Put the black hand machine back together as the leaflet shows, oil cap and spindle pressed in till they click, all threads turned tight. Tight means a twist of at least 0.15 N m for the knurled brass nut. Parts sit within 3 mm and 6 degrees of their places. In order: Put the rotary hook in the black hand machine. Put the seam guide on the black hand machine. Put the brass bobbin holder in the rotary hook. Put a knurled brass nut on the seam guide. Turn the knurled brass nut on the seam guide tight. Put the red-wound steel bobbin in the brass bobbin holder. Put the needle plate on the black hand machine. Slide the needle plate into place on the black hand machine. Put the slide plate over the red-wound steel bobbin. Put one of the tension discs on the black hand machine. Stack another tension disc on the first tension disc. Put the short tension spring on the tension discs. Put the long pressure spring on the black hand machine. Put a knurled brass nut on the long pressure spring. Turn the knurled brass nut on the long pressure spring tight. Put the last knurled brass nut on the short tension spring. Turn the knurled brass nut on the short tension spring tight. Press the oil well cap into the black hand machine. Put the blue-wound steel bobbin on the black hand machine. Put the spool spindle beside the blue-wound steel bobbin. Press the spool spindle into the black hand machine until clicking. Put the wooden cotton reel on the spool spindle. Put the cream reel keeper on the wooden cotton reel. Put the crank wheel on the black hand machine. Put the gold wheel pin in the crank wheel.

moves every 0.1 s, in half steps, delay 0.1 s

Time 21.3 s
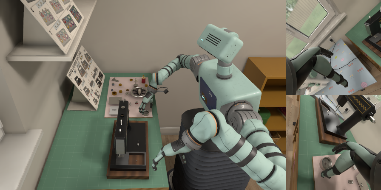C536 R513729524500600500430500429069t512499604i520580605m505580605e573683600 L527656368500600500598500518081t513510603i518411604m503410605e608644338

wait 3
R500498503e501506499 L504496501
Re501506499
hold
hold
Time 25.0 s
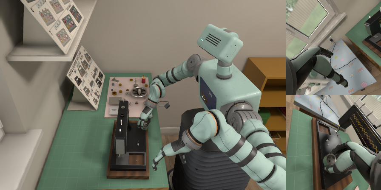C536 R509718473500600501429501429034t513515604i520561605m505562605e533702561 L527656368500600500598500518081t513510603i518411604m503410605e608644338

R491496401i499492499
R488498402
R486498405
R483500413
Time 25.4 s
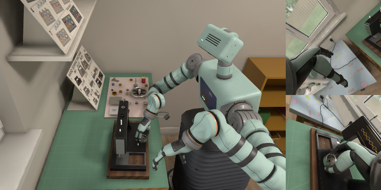C536 R507717451500600501429501429034t513515604i520561605m505562605e526703538 L527656368500600500598500518081t513510603i518411604m503410605e608644338

R481502425
R482504436t501517497m500492498
R483506450t501516497
R485506463i499492498
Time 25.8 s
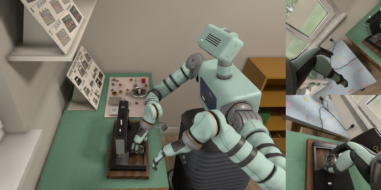C536 R503719434500600501430501429034t513515604i520561605m505562605e524700522 L527656368500600500598500518081t513510603i518411604m503410605e608644338

R489508479e495490485
R492508491e491490498
R497504497e494492500
hold
